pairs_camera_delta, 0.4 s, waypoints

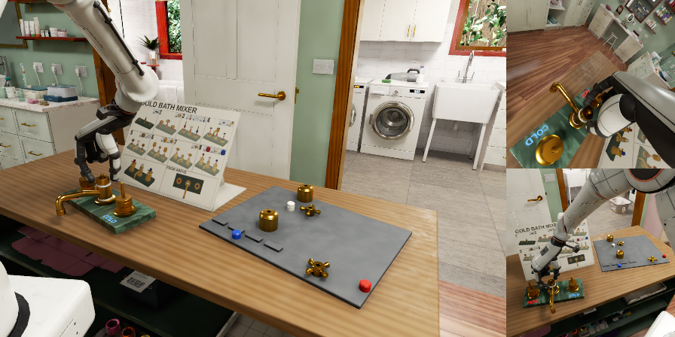R -418 20 921, -2 93 37, -95 -13 30, 16, tips 7 41 176, 37 93 178, 9 63 99, -14 59 88, -31 58 79. Base. Camera 464, 2 -93 -36

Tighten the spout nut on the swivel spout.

position x=+0 y=+0 z=+0 grip=-16 thumb thumb_x=+3 thumb_y=+21 thumb_z=-1 index index_x=+0 index_y=-20 index_z=-3 middle middle_x=+0 middle_y=+0 middle_z=+0 ring ring_x=+0 ring_y=+0 ring_z=+0 little little_x=+1 little_y=+0 little_z=-1 | base forward=+0 left=+0 turn_left=+0.0
